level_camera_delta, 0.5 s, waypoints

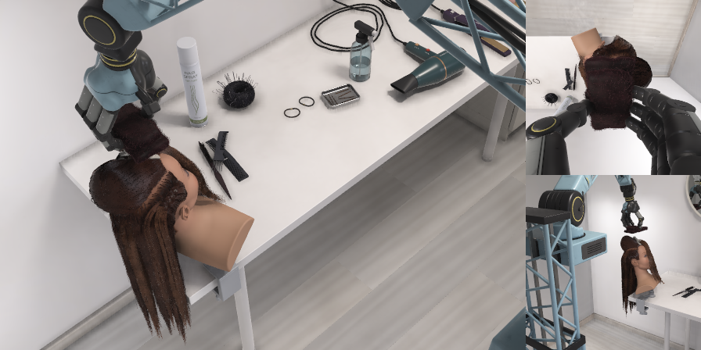R -301 845 936, -16 97 19, -79 -1 -62, 61, tips 0 -46 176, 30 35 178, 0 38 178, -30 34 177. Camera 2094, -4 73 68, 100 6 0

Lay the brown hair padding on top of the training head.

R459538461500502501485t500502500i500499499m500498500r500500500
